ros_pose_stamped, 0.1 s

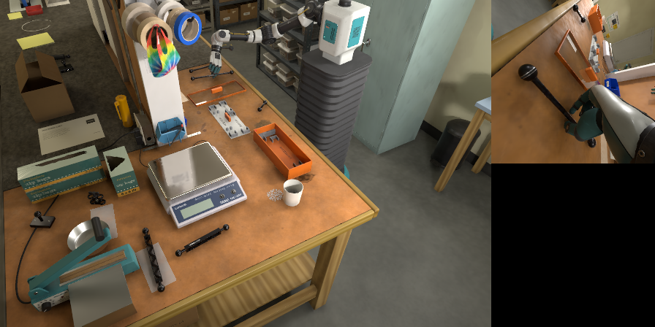R 513 -512 17, 40 -14 -91, 33 94 0, 8, tips 16 30 124, 16 63 125, 6 43 74, -10 40 66, -22 39 60. Base. Camera 1540 1178 1120, -44 -58 -69, -80 61 0
pose: {position: {x: 0.5130, y: -0.5119, z: 0.0169}, orientation: {x: 0.163, y: 0.963, z: -0.037, w: 0.212}}
gripper: {position: 0.0078}
thumb: {thumb_x: 0.0155, thumb_y: 0.0303, thumb_z: 0.1242}
index: {index_x: 0.0157, index_y: 0.0626, index_z: 0.1254}
middle: {middle_x: 0.0061, middle_y: 0.0435, middle_z: 0.0741}
ring: {ring_x: -0.0101, ring_y: 0.0404, ring_z: 0.0660}
little: {little_x: -0.0216, little_y: 0.0392, little_z: 0.0600}
base: {forward: 0.0000, left: 0.0000, turn_left: 0.000}

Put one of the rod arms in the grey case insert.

gripper: {position: 0.0028}
thumb: {thumb_x: 0.0145, thumb_y: 0.0333, thumb_z: 0.1242}
index: {index_x: 0.0157, index_y: 0.0576, index_z: 0.1254}
middle: {middle_x: 0.0061, middle_y: 0.0436, middle_z: 0.0737}
ring: {ring_x: -0.0101, ring_y: 0.0405, ring_z: 0.0654}
little: {little_x: -0.0211, little_y: 0.0386, little_z: 0.0593}
base: {forward: 0.0000, left: 0.0001, turn_left: 0.000}
